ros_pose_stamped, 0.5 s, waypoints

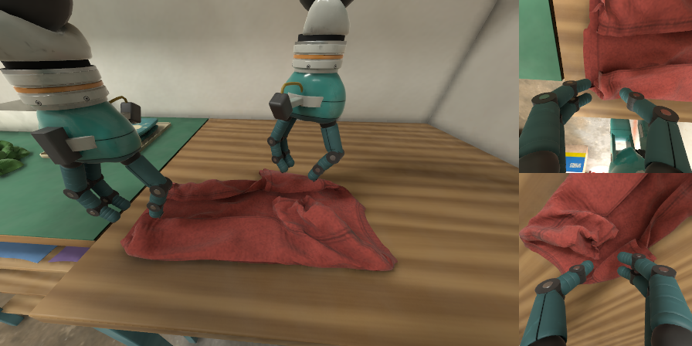R 456 -37 87, 0 0 -100, 55 84 0, 34, tips 0 -26 146, 12 25 147, -12 25 147. L 352 206 67, -1 1 -100, 4 -100 -1, 40, tips 0 29 145, 12 -28 146, -12 -28 146. Base. Head 6 36. Camera 195 9 255, 81 8 -58, 10 -100 0
right_pose: {position: {x: 0.4556, y: -0.0373, z: 0.0868}, orientation: {x: -0.285, y: -0.959, z: 0.001, w: 0.000}}
right_gripper: {position: 0.0342}
right_thumb: {thumb_x: 0.0000, thumb_y: -0.0262, thumb_z: 0.1457}
right_index: {index_x: 0.0115, index_y: 0.0251, index_z: 0.1466}
right_middle: {middle_x: -0.0115, middle_y: 0.0252, middle_z: 0.1466}
left_pose: {position: {x: 0.3523, y: 0.2062, z: 0.0672}, orientation: {x: -1.000, y: -0.021, z: 0.003, w: 0.003}}
left_gripper: {position: 0.0401}
left_thumb: {thumb_x: 0.0000, thumb_y: 0.0292, thumb_z: 0.1454}
left_index: {index_x: 0.0115, index_y: -0.0283, index_z: 0.1464}
left_middle: {middle_x: -0.0115, middle_y: -0.0277, middle_z: 0.1465}
base: {forward: 0.0000, left: 0.0000, turn_left: 0.000}
head: {pan: 0.099, tilt: 0.621}

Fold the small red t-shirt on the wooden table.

right_pose: {position: {x: 0.5272, y: 0.0246, z: 0.0898}, orientation: {x: 0.020, y: -1.000, z: 0.002, w: 0.000}}
right_thumb: {thumb_x: 0.0000, thumb_y: -0.0267, thumb_z: 0.1456}
right_index: {index_x: 0.0115, index_y: 0.0258, index_z: 0.1466}
right_middle: {middle_x: -0.0115, middle_y: 0.0254, middle_z: 0.1467}
left_pose: {position: {x: 0.3523, y: 0.2061, z: 0.0673}, orientation: {x: -1.000, y: -0.021, z: 0.003, w: 0.003}}
left_gripper: {position: 0.0404}
left_thumb: {thumb_x: 0.0000, thumb_y: 0.0297, thumb_z: 0.1452}
left_index: {index_x: 0.0115, index_y: -0.0281, index_z: 0.1462}
left_middle: {middle_x: -0.0115, middle_y: -0.0276, middle_z: 0.1465}
base: {forward: 0.0000, left: 0.0001, turn_left: 0.000}
